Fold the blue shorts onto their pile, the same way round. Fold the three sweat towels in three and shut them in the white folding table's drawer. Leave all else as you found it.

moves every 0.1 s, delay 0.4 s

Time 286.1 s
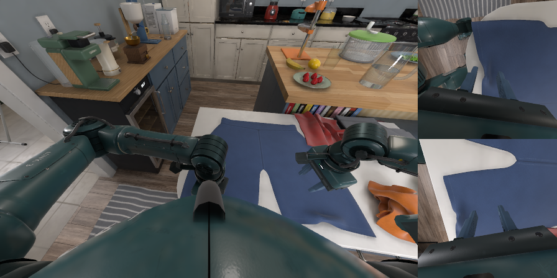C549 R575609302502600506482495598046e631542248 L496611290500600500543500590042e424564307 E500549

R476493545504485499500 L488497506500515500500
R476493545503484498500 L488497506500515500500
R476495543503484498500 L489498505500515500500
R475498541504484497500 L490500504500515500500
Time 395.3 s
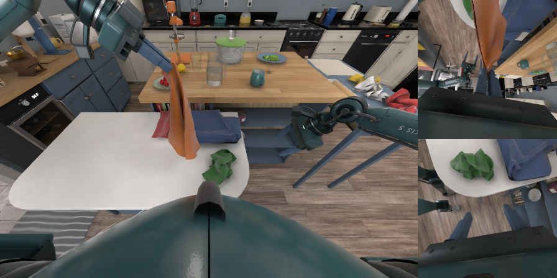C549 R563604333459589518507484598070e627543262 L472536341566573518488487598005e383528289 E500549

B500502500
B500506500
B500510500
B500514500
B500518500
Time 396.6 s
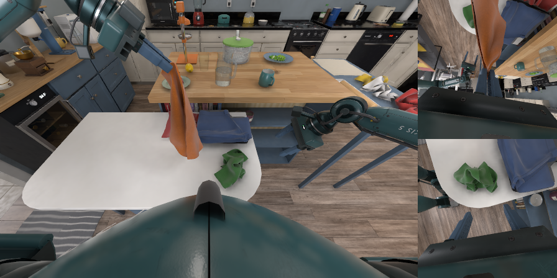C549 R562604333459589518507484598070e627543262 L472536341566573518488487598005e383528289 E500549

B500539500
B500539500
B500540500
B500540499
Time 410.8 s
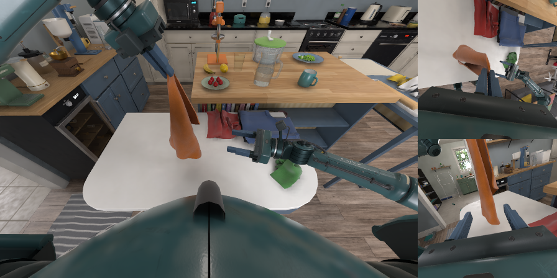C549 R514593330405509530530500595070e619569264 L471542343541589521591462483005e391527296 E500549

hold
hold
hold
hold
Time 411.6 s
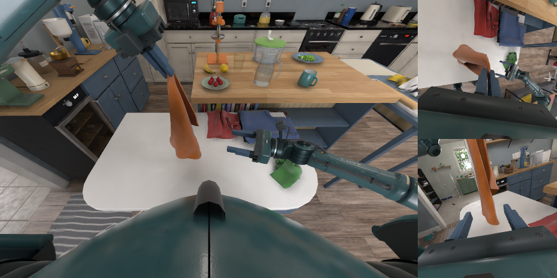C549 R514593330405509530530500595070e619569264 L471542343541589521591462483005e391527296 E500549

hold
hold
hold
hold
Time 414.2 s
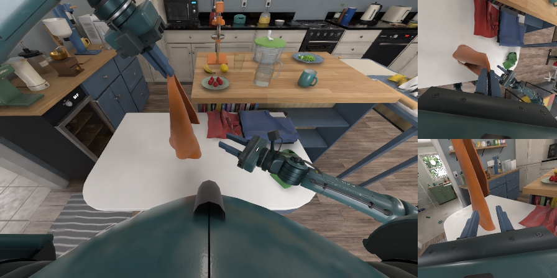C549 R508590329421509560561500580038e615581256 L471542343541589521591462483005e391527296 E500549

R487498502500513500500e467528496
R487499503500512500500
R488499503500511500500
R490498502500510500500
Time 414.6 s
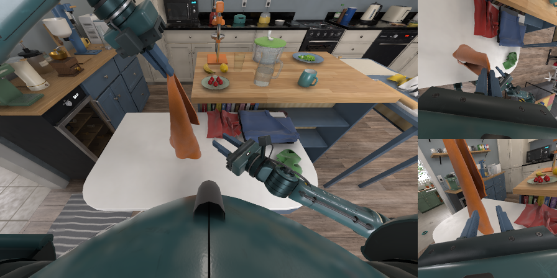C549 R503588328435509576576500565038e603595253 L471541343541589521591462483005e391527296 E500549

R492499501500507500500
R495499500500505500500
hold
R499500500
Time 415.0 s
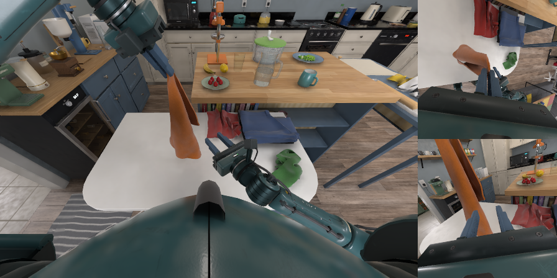C549 R498588329447509585585500553038e593602252 L471541343541589521591462483005e391527296 E500549

hold
hold
hold
hold
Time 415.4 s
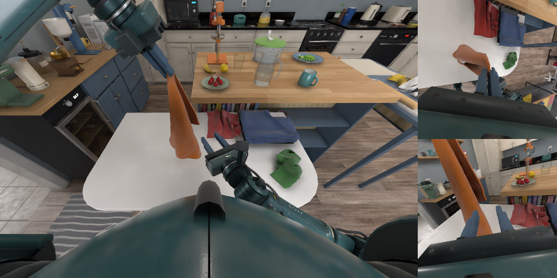C549 R496587330454509589589500546038e586606251 L471541343541589521591462483005e391527296 E500549

R499499502
R498499505
R497499508500501500500
R496498510
R495497511500501500500
R495497512500502500500
R495498512
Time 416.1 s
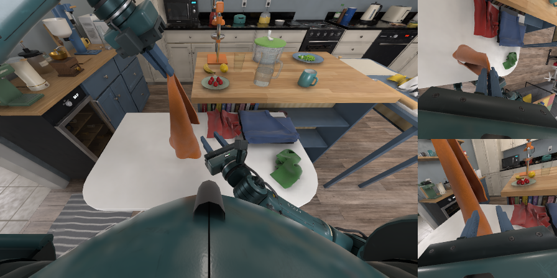C549 R495587331454509589589500546038e585606252 L471541343541589521591462483005e391527296 E500549

R495498512500501500500
R495498512500501500500
R495499512499502500500
R494499512499502500500
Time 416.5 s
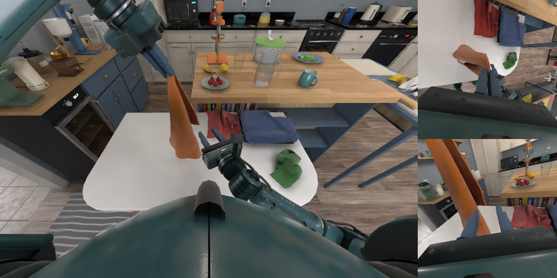C549 R493586335456509589590500544038e581607256 L471541343541589521591462483005e391527296 E500549

R494499512500502500500
R494500513500502500500
R495500512500502500500
R495500510
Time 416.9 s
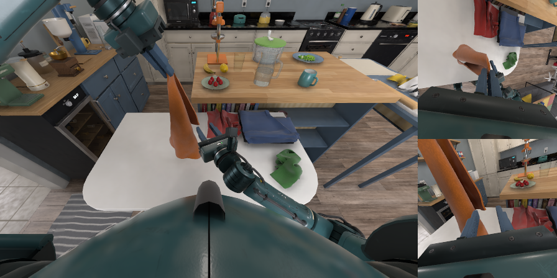C549 R491585341458509590591500542038e576607261 L471541343541589521591462483005e391527296 E500549

R496500509500501500500
R497500507
R498501504500501500500
R499500502
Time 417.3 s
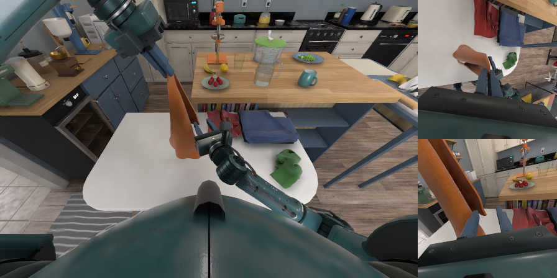C549 R489585346461509592592500539038e573607264 L471541343541589521591462483005e391527296 E500549

hold
hold
hold
R500500499500500500490
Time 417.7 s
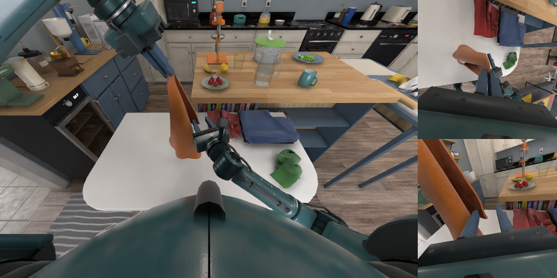C549 R487585349462509592592500538038e570607266 L471541343541589521591462483005e391527296 E500549

hold
hold
hold
R500500500500500500490
hold
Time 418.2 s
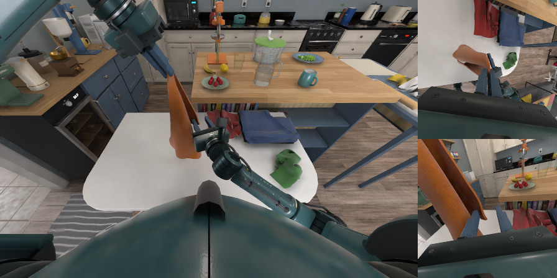C549 R487585349462509592592500538033e570607266 L471541343541589521591462483005e391527296 E500549

hold
hold
R500500500500500500492
hold
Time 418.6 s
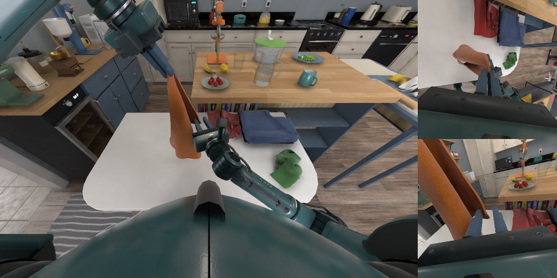C549 R487585349462509592593500538019e570607266 L471541343541589521591462483005e391527296 E500549

hold
hold
hold
hold
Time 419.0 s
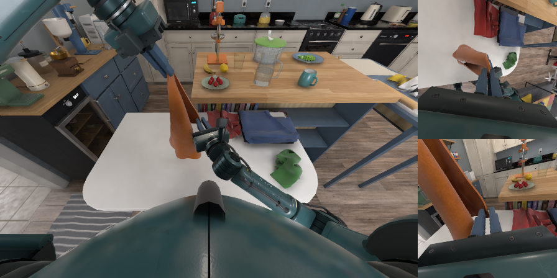C549 R487585349462509592593500538010e570607266 L471541343541589521591462483005e391527296 E500549

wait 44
R500500500500500500495
R500500500500500500495
hold
hold
hold
hold
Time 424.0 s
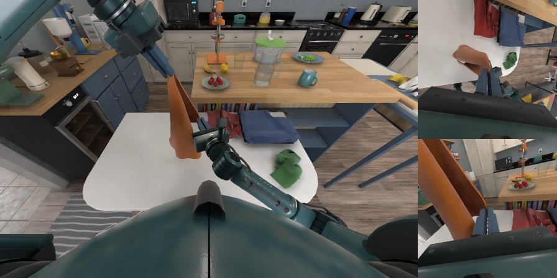C549 R487585349462509592593500538003e570607266 L471541343541589521591462483005e391527296 E500549

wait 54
R500500500500500500521
hold
hold
hold
hold
hold
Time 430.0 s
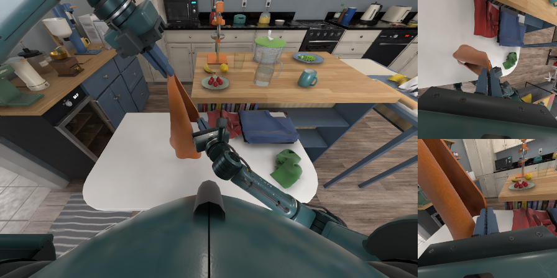C549 R487585349462509592593500538004e570607266 L471541343541589521591462483005e391527296 E500549

hold
hold
R499501502500499500500
R498501504500497500500
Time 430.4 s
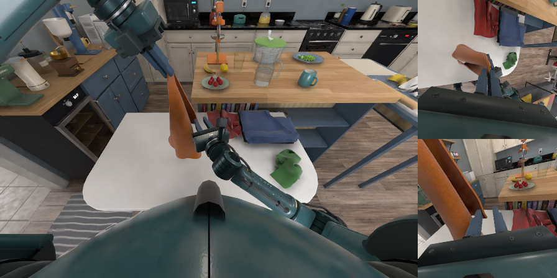C549 R487585349462509592593500538024e570607266 L471541343541589521591462483005e391527296 E500549

R497501506500496500500
R496501507500495500500
R496501506
R496501504500498500500
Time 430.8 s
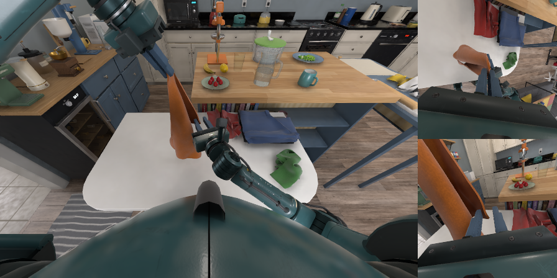C549 R487585349462509592592500538024e570607266 L471541343541589521591462483005e391527296 E500549

R497501503
hold
hold
R500499500500500500488
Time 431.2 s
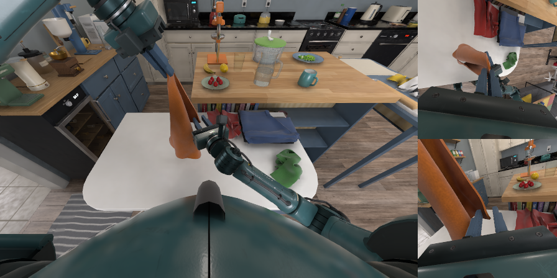C549 R486586351457509590590500544024e572605269 L471541343541589521591462483005e391527296 E500549

hold
R500500500
hold
R500500499500500500494
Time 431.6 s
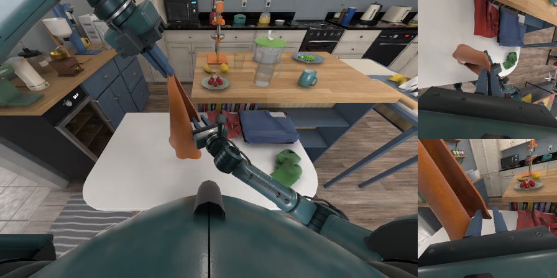C549 R485586352456509589590500544024e572605269 L471541343541589521591462483005e391527296 E500549

R500500499500500500494
hold
hold
hold
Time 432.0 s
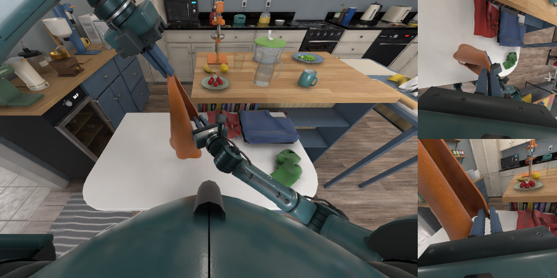C549 R485586352456509589590500544012e572605270 L471541343541589521591462483005e391527296 E500549

hold
hold
hold
hold
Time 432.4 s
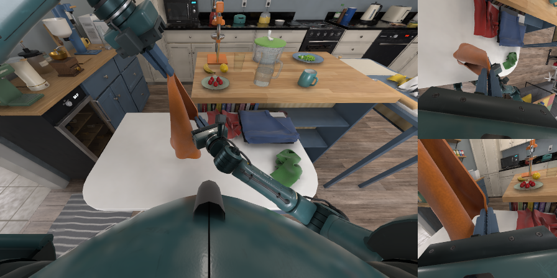C549 R485586352456509589590500544003e572605269 L471541343541589521591462483005e391527296 E500549

hold
hold
hold
hold
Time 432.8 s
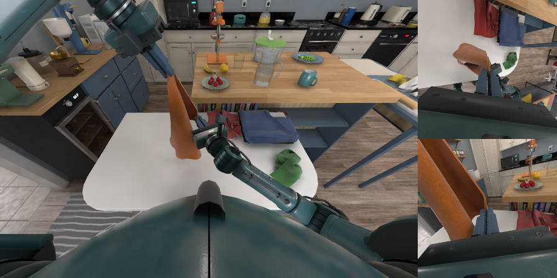C549 R485586352456509589590500544003e572605269 L471541343541589521591462483005e391527296 E500549

hold
hold
hold
hold
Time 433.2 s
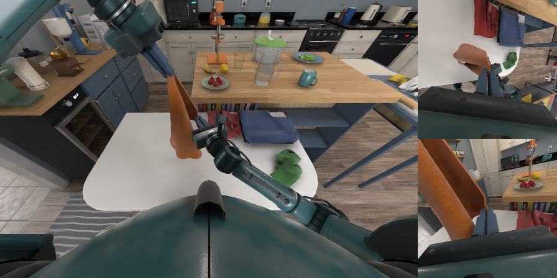C549 R485586352456509589590500544003e572605269 L471541343541589521591462483005e391527296 E500549

hold
hold
hold
hold
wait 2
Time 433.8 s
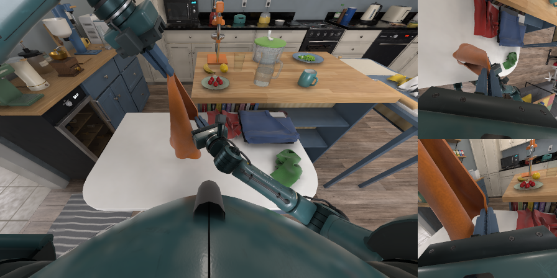C549 R485586352456509589590500544003e572605269 L471541343541589521591462483005e391527296 E500549

hold
hold
hold
hold
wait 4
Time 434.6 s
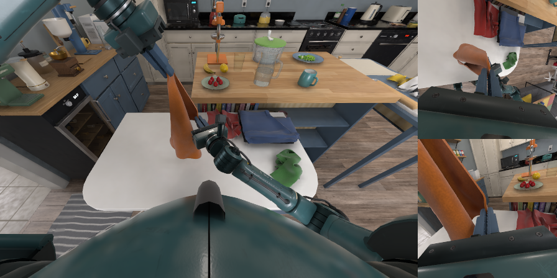C549 R485586352456509589590500544003e572605269 L471541343541589521591462483005e391527296 E500549

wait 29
R502499501500497501500
R504498501501493501500 L499500500501501500500
R506496500501488500500 L499500500502502500500
R506495499501485500500 L498500501502502500500
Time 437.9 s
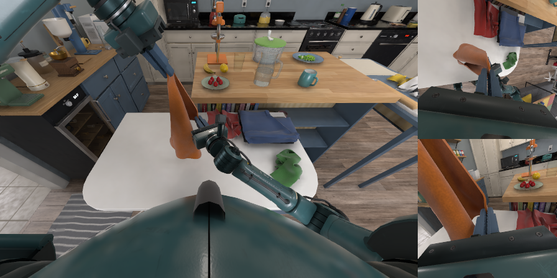C549 R485586352456509589590500544003e572605269 L471541343541589521591462483005e391527296 E500549

R508494500500483501500 L497500501502502501500
R508494500500481501500 L497500501502503501500
R509494500501480501500 L498500501503503501500
R509494500501480501500 L498501501503503500500
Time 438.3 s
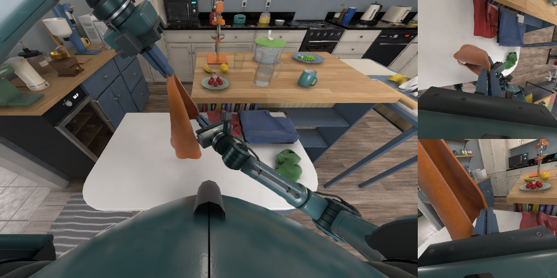C549 R487585352445508583584500555003e579602271 L470541343542588522590462481005e391528296 E500549

R508493500501481501500 L498501501502503500500
R508493500501481501500 L498501502502503500500
R508494500500481501500 L498501502502503501500
R509493500500480500500 L498501501503503501500
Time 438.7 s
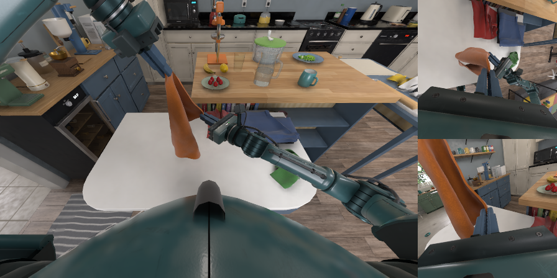C549 R490583352425506566566501575003e594589278 L469542343541588523590464477005e390528295 E500549

R508493499501480500500e504455520 L498501501503503500500
R508493499501481501500e498463518 L498501502502502500500
R507493499501481501500e494472516 L499501502502502501500
R507493499500482500500 L499502502502503501500
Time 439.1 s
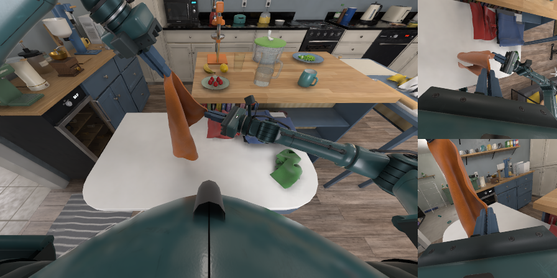C549 R494580352408505540540501592003e605565288 L468542344542587524589465471005e389529295 E500549

R507494499500487495500 L499502501503503500500
R507493499501495491500 L498501501503503500500
R507492499501500489500 L499501501503503501500
R507493499501501488500 L500501501502503501500
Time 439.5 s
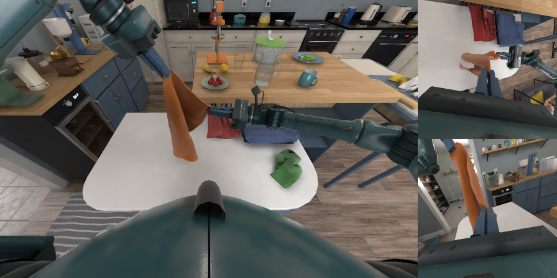C549 R497577352402503518518500598003e604554293 L468542344542587526588467467005e389529294 E500549

R507493500501502488500 L500502501502503500500
R506493499501502488500 L499502502502503500500
R506493499501502488500 L499502502503503500500
R507492499501502487500 L500502502503503501500
